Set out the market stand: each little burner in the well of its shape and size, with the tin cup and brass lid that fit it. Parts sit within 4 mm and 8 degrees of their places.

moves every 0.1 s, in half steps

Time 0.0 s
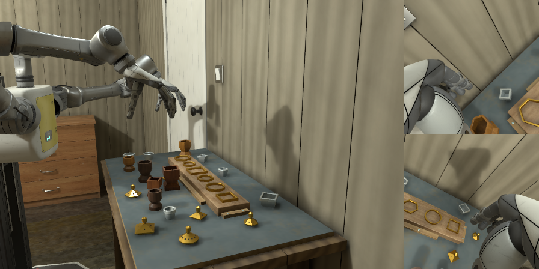C512 R462533493500600500599500516104t509490633i525612635m507613635r489613631e357480449 L462547634500600500401500485104t509510633i525388635m506387635r489387631e395527704

R496498501 L498498502
B500497501
B499491503
B498481505
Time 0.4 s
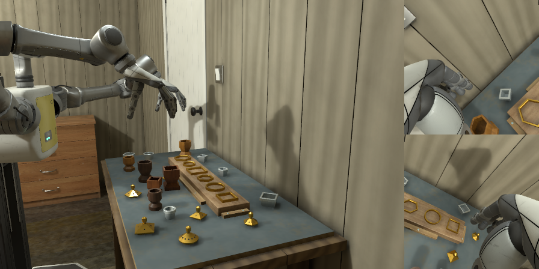C512 R463532492500600500599500516104t509490633i525612635m507613635r489613631e357480447 L461548633500600500401500484104t509510633i525388635m506387635r489387631e394527702

B498471508
R497500492 B498463511
L499498492 B497455513
B496449515
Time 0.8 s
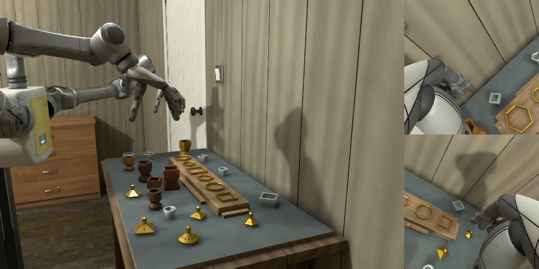C512 R466532482500600500598500519104t509490633i525612635m507613635r489613631e363480434 L461548622500600500402500481104t509510633i525388635m506387635r489387631e392527689

B496443517
B496439518
B496435519
B496433519
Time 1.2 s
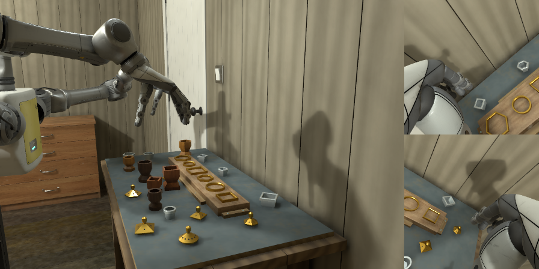C512 R475532462500600500597500525104t509490633i525612635m507613635r489613631e373480410 L461547601500600500403500475104t509510633i525388635m506387635r489387631e388527667

B496433520
B496435519
B496437519
B497441517
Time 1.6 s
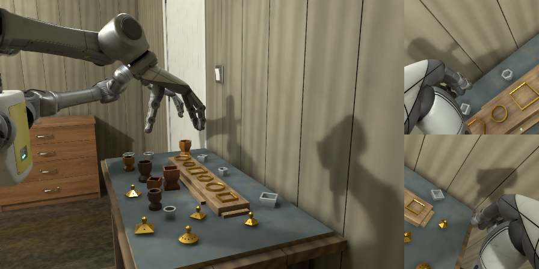C512 R484533445500600500595500530104t509490633i525612635m507613635r489613631e386480386 L463547584500600500405500470104t509510633i525388635m506387635r489387631e386527643

B497445516
B497452514
B497459512
B497468509
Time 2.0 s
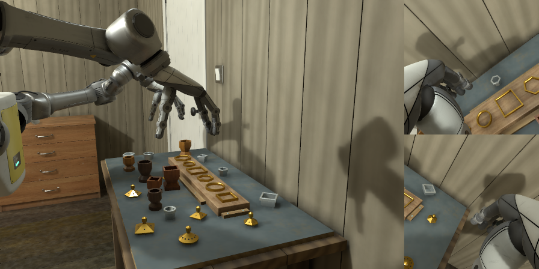C512 R492533430499600500594500534104t509490633i525612635m507613635r489613631e397480368 L465547567500600500406500466104t509510633i525388635m506387635r489387631e385527625

B498476507
B499485505
hold
hold
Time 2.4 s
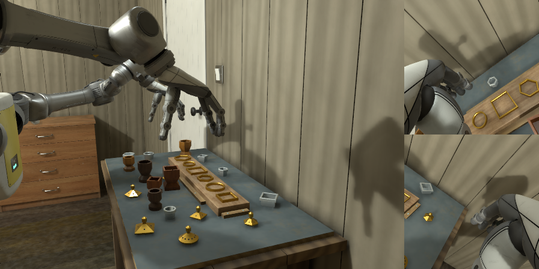C512 R494533427500600500593500536104t509490633i525612635m507613635r489613631e400480362 L465547564500600500407500465104t509510633i525388635m506387635r489387631e385527619

hold
hold
hold
hold
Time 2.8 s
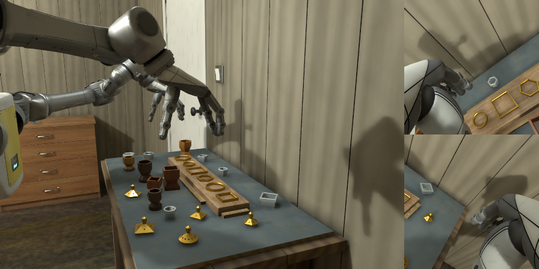C512 R494533427500600500593500536104t509490633i525612635m507613635r489613631e400480362 L465547564500600500406500465104t509510633i525388635m506387635r489387631e385527619

hold
hold
hold
E510500
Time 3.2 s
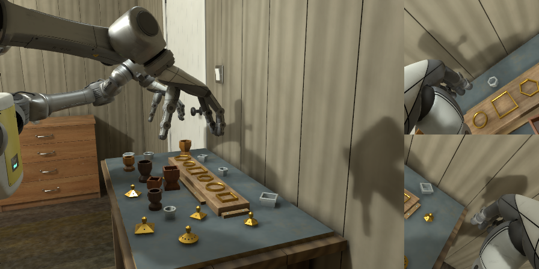C512 R494532427500600500593500536104t509490633i525612635m507613635r489613631e400480362 L465547564500600500406500465104t509510633i525388635m506387635r489387631e385527619

E532500
E555500
E565500
E552500
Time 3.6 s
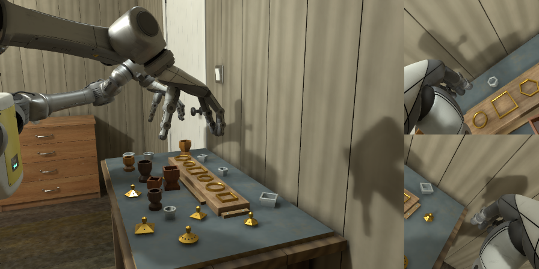C512 R494533427500600500593500536104t509490633i525612635m507613635r489613631e400480362 L465547564500600500406500465104t509510633i525388635m506387635r489387631e385527619

hold
hold
hold
hold
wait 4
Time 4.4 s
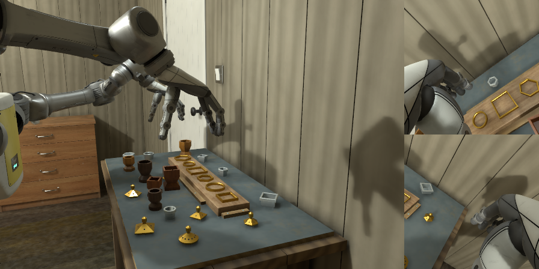C512 R494532427500600500593500536104t509490633i525612635m507613635r489613631e400480362 L465547564500600500406500465104t509510633i525388635m506387635r489387631e385527619

Lr499514501
Lr498542493
Li501500500r500564464
Lr501550446
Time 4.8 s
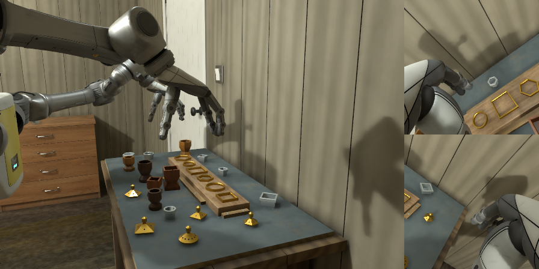C512 R494532427500600500593500536104t509490633i525612635m507613635r489613631e400480362 L465547564500600500406500465104t509510633i525388635m506387635r487433621e385527619

Lr502524455
Lr501505479
Lr501501493
Lr500499494
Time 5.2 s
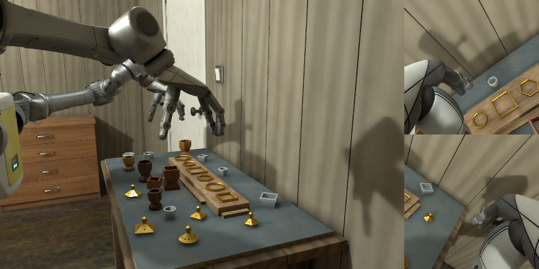C512 R494532427500600500593500536104t509490633i525612635m507613635r489613631e400480362 L465547564500600500406500465104t509510633i526388635m506387635r489457576e385527619

Lr500499496
Rr499486501
Rr499458493
Ri501500500r500436464
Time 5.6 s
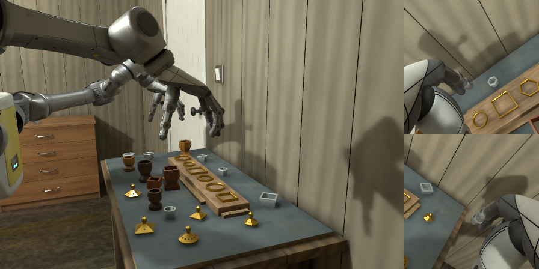C512 R494532427500600500593500536104t509490633i525612635m507613635r488581628e400480362 L465547564500600500406500465104t509510633i526388635m506387635r489456572e385527619

Rr501450446
Rr502476455
hold
Rr501499493
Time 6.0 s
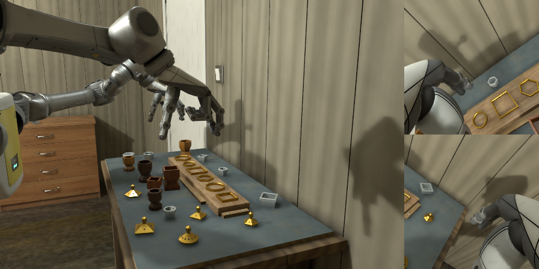C512 R494532427500600500593500536104t509490633i526612635m507613635r489543576e400480362 L465547564500600500406500465104t509510633i526388635m506387635r489456572e385527619

Rr500501494
R496498499
R498498493502502501500
R502496484504506500500
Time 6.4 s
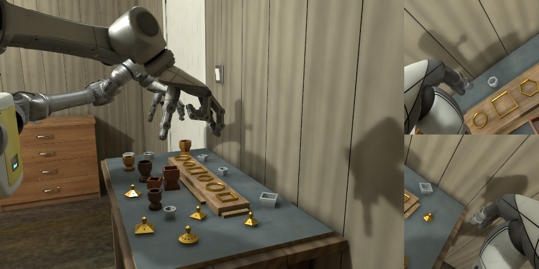C512 R495532426499600501594500534104t509490633i526612635m507613635r489544571e400481362 L465547565500600500406500465104t509510633i526388635m506387635r489456572e385527619

R506496472505510498500
R508500462507514498500e495516485
R511502455511516500500e496520483
R515508450512516502500
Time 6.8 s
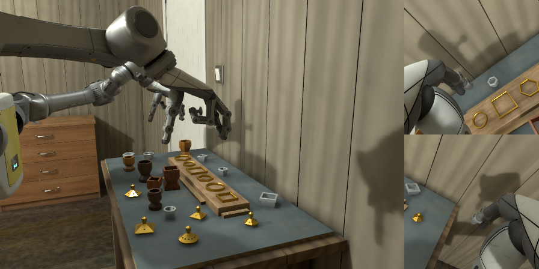C512 R498533418500600508597498524104t509490633i526612635m507613635r489544571e399486357 L465547564500600500406500465104t509510633i526388635m506387635r489456572e385527619

R517514449512518502500
R519522449514522503500
R520530454516522504500e512554473
R522540464515520506500e523568472
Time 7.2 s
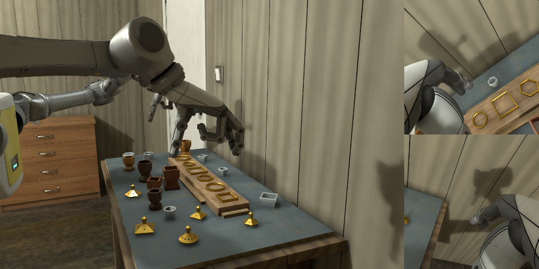C512 R503539408499598520600499509104t509490633i526612635m507613635r489544571e400496351 L465547564500600500406500465104t509510633i526388635m506387635r489456572e385527619

R526550478514518508500e536574479
R530558494515516510500e548582486
R534562511515514512500e557580496
R536562535510510512500e567574508
